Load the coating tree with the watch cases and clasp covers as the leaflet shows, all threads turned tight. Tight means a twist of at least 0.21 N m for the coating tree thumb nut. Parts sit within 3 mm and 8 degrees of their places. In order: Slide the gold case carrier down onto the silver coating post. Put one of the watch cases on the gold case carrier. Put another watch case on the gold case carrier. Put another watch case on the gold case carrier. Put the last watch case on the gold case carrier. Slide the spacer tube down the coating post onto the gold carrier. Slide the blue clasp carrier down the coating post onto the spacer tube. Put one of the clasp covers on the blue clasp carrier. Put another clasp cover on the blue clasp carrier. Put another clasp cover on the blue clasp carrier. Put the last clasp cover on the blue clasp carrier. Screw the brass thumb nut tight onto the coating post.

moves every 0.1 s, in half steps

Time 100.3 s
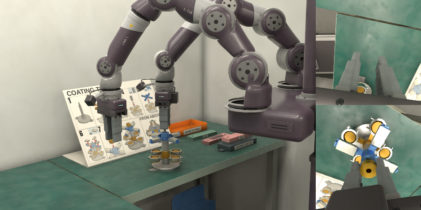C512 R506600603500600500480500402027e559496610 L464598566500600500434500575028e509489555

R502510500
R502506500
R502504500
R502502500498508502500
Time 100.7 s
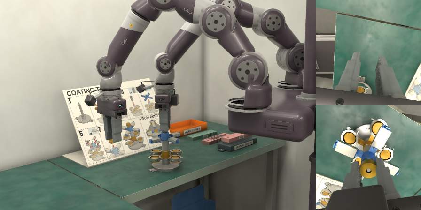C512 R506601603500600500479501402027e558498609 L464598566500600500434500575028e509489555

R502502500498548502500
R502502500498590500500
R500502500498608500500
R500502500498612502500
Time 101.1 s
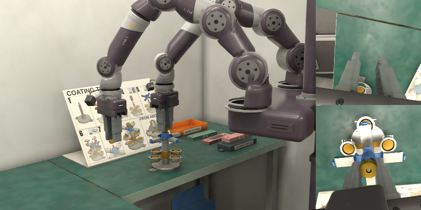C512 R506602603500600501423501436027e558498609 L464598566500600500434500575028e509489555

R500502500498612502500
R500502500498614502500
R500502500498614502500
R500502500498614502500
